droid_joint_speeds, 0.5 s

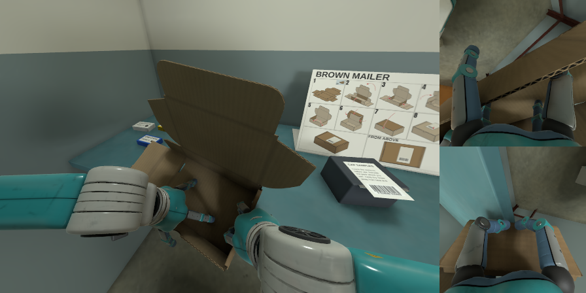R joints 40 14 -86 103 1 -76 -29, 339 38 787, 56 28 -78, -61 78 -16, 18, tips 0 -15 119, 14 0 119, 0 17 119, -14 0 119. L joints 12 39 -61 124 -1 -82 -17, 325 190 779, 51 0 -86, -3 100 -2, 126, tips 0 73 123, 73 0 123, 0 -73 123, -74 0 124. Torso joints 506. Base. Head 21 35. Camera 158 31 1117, 77 29 -57, 35 -94 0

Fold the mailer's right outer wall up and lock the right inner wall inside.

[0.17, 0.02, 0.29, -0.13, 0.95, 0.06, -0.29, 0.89, 0.000, 0.000, 0.000, 0.006, 0.000, 0.002, -0.004, 0.003, 0.001, -0.005, 0.000, 0.003, 0.31, -0.02, 0.34, 0.06, 1.05, -0.52, -0.19, 0.00, 0.000, 0.000, 0.000, 0.000, 0.000, 0.000, 0.000, 0.000, 0.000, 0.002, 0.000, -0.002, 0.002, 0.000, 0.000, 0.000, 0.00, 0.00]
